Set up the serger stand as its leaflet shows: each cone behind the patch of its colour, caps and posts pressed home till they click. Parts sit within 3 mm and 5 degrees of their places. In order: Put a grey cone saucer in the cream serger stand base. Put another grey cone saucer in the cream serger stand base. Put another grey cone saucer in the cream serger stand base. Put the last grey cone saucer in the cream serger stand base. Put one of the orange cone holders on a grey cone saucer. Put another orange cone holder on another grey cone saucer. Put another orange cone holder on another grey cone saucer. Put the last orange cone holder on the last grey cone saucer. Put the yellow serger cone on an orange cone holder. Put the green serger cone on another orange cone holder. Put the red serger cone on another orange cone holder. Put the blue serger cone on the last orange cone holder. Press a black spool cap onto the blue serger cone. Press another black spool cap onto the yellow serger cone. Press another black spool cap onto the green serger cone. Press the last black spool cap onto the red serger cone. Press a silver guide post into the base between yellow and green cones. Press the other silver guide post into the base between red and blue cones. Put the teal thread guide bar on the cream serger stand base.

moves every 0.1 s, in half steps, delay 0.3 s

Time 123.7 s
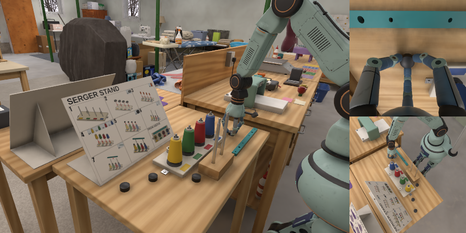C524 R578624485499600500409499459026t500478646i517510646m482510646e599483452

R491434495
R478418491
R467410486
R454412480
R444418476
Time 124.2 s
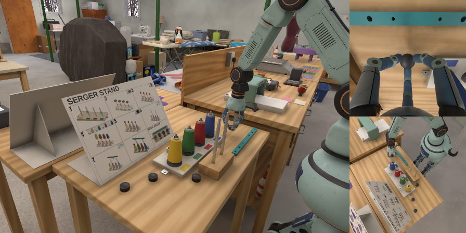C524 R577612484499600500409499459025t500479646i517511646m482510646e604474444

R435426473
R429434471
R429446471
R434460472
R445480477
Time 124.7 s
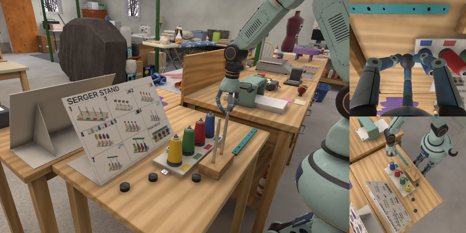C524 R564591479499600500409499459025t500479646i517511646m482510646e606467433

R461502483
R477516490
R488522495
R494522497
R497516500
